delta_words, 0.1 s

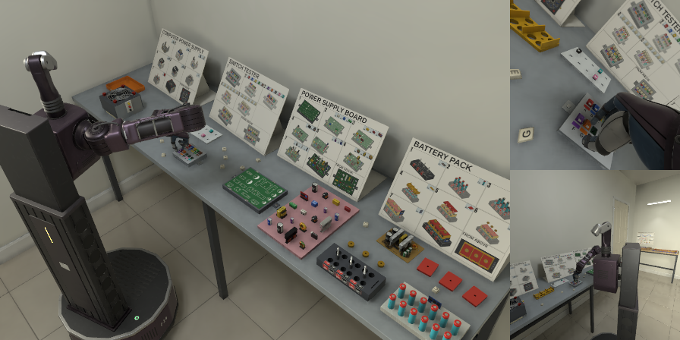R -391 1159 1576, -9 99 -9, 73 13 67, 11, tips 13 23 104, 13 56 105, 6 37 62, -8 34 55, -18 33 51. Base. Camera 1210, -4 64 77, 100 6 0

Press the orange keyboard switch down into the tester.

R down 2 near 1 close 1t500500500i500500500m500500500r500500499l500500500 B500500500
